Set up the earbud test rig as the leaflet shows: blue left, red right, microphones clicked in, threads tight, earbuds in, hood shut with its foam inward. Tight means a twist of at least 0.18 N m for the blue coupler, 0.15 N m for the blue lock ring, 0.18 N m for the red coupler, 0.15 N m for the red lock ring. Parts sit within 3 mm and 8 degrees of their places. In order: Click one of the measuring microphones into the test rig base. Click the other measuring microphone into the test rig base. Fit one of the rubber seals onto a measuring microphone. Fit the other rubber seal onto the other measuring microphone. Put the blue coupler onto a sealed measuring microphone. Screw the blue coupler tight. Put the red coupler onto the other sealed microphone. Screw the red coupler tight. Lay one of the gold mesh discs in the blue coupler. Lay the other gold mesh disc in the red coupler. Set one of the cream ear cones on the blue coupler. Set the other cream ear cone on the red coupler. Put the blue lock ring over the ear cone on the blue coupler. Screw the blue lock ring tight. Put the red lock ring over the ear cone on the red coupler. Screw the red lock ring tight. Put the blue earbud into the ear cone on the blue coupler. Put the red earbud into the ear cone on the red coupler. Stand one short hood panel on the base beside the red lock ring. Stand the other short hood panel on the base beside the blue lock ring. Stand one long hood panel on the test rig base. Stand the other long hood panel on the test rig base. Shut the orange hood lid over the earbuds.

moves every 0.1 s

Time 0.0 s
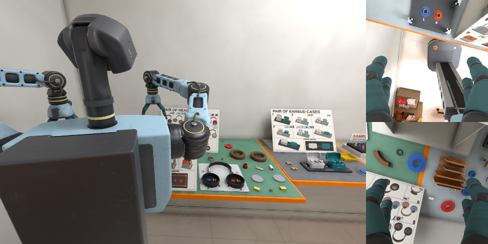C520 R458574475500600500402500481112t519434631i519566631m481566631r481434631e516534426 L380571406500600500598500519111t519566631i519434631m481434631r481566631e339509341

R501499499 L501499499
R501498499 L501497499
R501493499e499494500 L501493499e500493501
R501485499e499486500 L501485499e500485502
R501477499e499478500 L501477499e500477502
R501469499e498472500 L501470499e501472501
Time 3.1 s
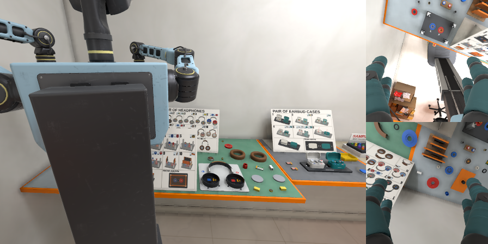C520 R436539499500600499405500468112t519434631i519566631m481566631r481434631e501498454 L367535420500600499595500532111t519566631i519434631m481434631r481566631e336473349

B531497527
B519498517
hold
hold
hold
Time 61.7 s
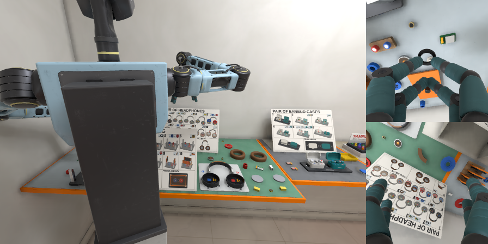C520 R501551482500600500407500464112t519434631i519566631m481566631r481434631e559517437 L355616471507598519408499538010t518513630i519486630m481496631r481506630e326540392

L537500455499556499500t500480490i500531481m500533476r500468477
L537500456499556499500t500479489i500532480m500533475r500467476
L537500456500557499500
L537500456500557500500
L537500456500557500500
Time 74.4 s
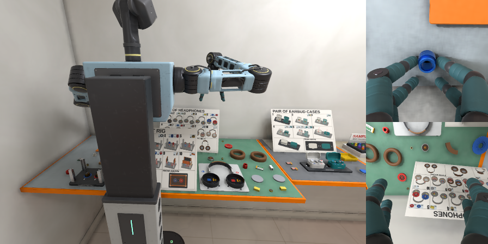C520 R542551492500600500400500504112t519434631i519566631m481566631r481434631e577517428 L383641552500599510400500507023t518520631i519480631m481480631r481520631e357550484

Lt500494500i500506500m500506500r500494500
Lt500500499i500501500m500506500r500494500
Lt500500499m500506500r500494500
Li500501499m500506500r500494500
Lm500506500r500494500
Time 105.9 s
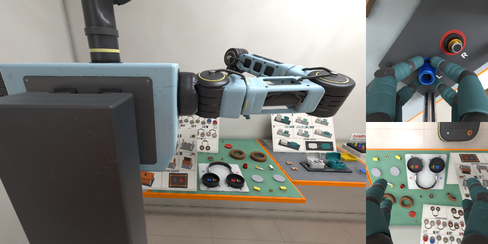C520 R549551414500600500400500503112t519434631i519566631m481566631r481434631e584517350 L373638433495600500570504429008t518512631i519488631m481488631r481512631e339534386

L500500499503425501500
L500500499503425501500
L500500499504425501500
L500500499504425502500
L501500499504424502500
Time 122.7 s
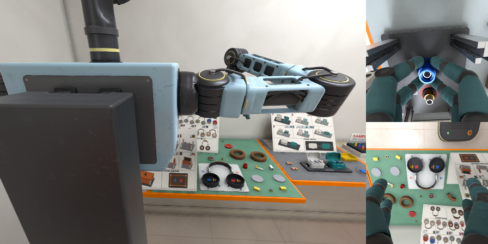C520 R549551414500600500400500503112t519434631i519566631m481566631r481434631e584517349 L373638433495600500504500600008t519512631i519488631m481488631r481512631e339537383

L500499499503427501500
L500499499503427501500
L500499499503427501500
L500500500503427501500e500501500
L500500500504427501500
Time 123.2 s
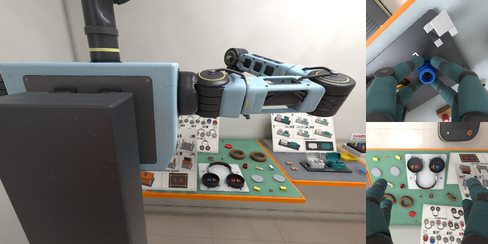C520 R549551414500600500400500503112t519434631i519566631m481566631r481434631e584517349 L373638433495600500418496557008t519512631i519488631m481488631r481512631e339539382

L500500500503439501500
L500499499502460501500
hold
hold
hold
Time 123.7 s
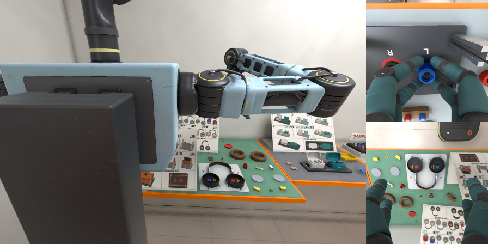C520 R549551414500600500400500503112t519434631i519566631m481566631r481434631e584517350 L373638433495600500400495506008t519512631i519488631m481488631r481512631e338539382

hold
Lt500495500i500505500m500506500r500494500
L501500499500501500500
L501500499500502500500t500495500i500505500r500494500
L501500499500506500500t500495500i500505500m500504500r500495500
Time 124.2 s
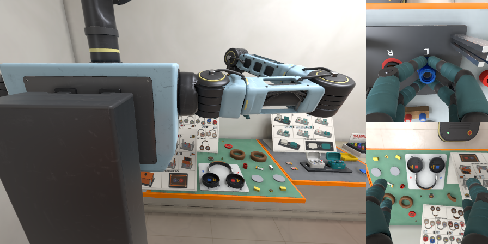C520 R549551414500600500400500503112t519434631i519566631m481566631r481434631e584517350 L373638433495600500400495507000t519508631i519492631m481492632r481507632e339539382

L500500499499523500500t500491495i500515493m500515492r500485492
L500500499498544499500t500482489i500528482m500529481r500471481
L500500499497560499500t500473482i500538469m500539469r500461468
L500499499497568499500i500537470
L500499499497571499500t500477486i500535472m500535472r500464471
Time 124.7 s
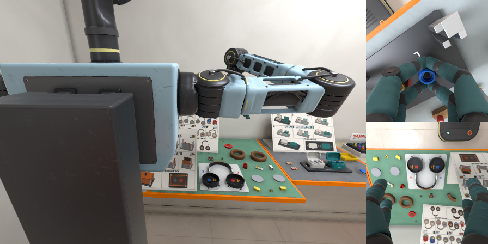C520 R549551414500600500400500503112t519434631i519566631m481566631r481434631e584517350 L373638433495600500425496566000t519503629i519496630m481497630r481504630e339539382

L500499499497572499500t499477485
L500499499497572499500i500536471m500535471e499495505
L500499499497572499500m500534472r500464470
L500499499497572499500t500479486
L501499499496572499500i500537470
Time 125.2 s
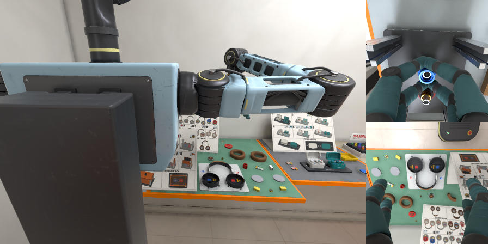C520 R549551414500600500400500503112t519434631i519566631m481566631r481434631e584517349 L373638433495600501513500599000t519501628i519495631m481498630r481505631e339537383

L500499499496572499500
L500500499496572499500i500538469
L500500499497572499500r500461468
L500500499497572498500t499480487e499495504
L500499500497572498500i500539468
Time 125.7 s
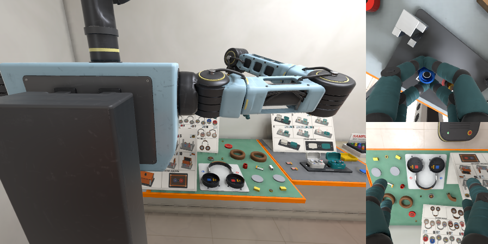C520 R549551414500600500400500503112t519434631i519566631m481566631r481434631e584517349 L373638433495600500589504545000t519500627i519493632m481500628r481506632e339536384

L500499499497572499500m500531474
L500499499497572499500
L500500499497572499500
L500500499497572499500
L500500500497573499500t499483489i500537471m500528478r500462470
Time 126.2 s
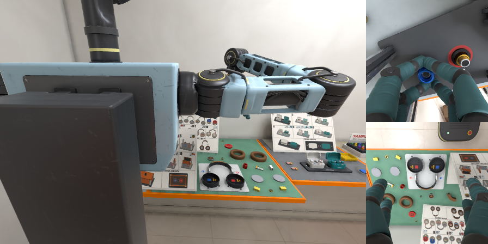C520 R549551414500600500400500503112t519434631i519566631m481566631r481434631e584517349 L373638433495600501587505451000t519500627i519492633m481502627r481509633e339535385

L499500500496573498500t499481487i500540467m500530475r500458466e499494505
L499499500496573499500i500539468m500529476
L499499500496572499500
L500500499497572499500
L499500501497572498500r500456465
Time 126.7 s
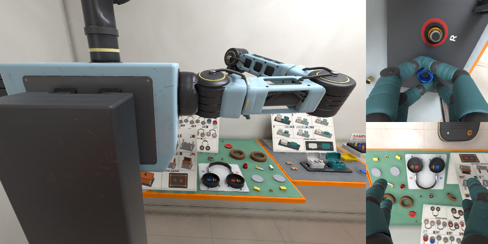C520 R549551414500600500400500503112t519434631i519566631m481566631r481434631e584517350 L373638432495600501508501400000t519498626i519492632m481504626r481510634e339533387

L499501501497569498500t499483489m500527477
L500501502497551499500
hold
L501501501500513500500i500541467
hold
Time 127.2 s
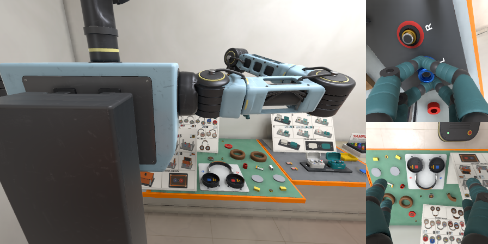C520 R549551414500600500400500503112t519434631i519566631m481566631r481434631e584517350 L372638433495600500455498411000t519498626i519491633m481504626r481511634e340533387

hold
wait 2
Lt499486491i500538471m500524481r500459469
Lt499497498i500523485m500509493r500474484
Lt500511503i500503496m500490502r500495495
Lt500516505i500495499m500483505r500504498
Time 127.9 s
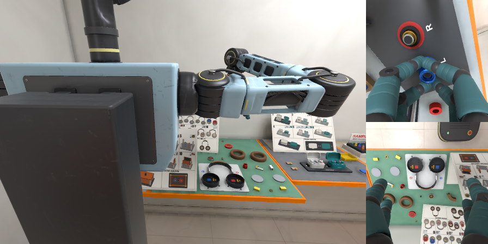C520 R549551414500600500400500503112t519434631i519566631m481566631r481434631e584517350 L373638433495600501454498411000t519499626i519491632m481502626r481511633e339533387

Lm500484505
Lt499513505m500483506r500502499
L501500500t499504502m500484505
Lt500501500m500493502
Lm500499500
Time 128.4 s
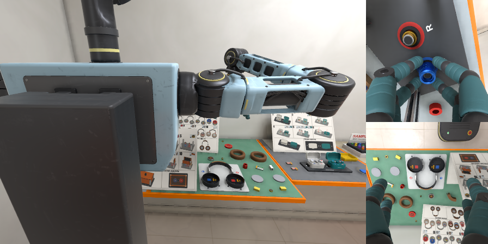C520 R549551414500600500400500503112t519434631i519566631m481566631r481434631e584517350 L373638433495600501454498411012t518515632i519486632m481484632r481514631e340533387

Lt500499499
L500494499
L500484499m500502500
L500469499m500501500
L500455499
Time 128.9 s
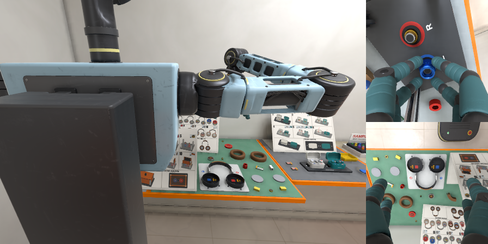C520 R549551414500600500400500503112t519434631i519566631m481566631r481434631e584517349 L373634433495600501454498411011t518514631i519486632m481486631r481514631e338531386

L500445499
L500440499
L501437499
L500437499
L500437499
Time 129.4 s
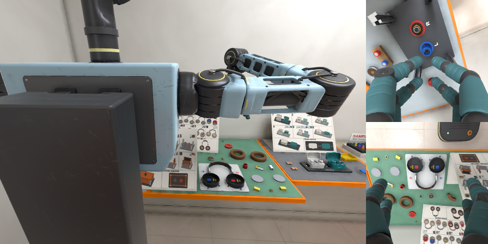C520 R549551414500600500400500503112t519434631i519566631m481566631r481434631e584517350 L373611433495600502454499411011t518514631i519486632m481486631r481514631e333524377

L500437499
L500436498
L501436498
L501436499
L501437499
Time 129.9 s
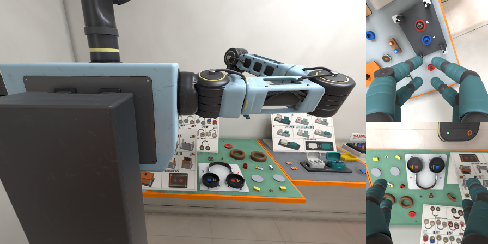C520 R549551414500600500400500503112t519434631i519566631m481566631r481434631e584517350 L373586433495600502454499411011t518514631i519486632m481486631r481514631e331520371

L500442499
L500451499
L500465499
L500480499
hold
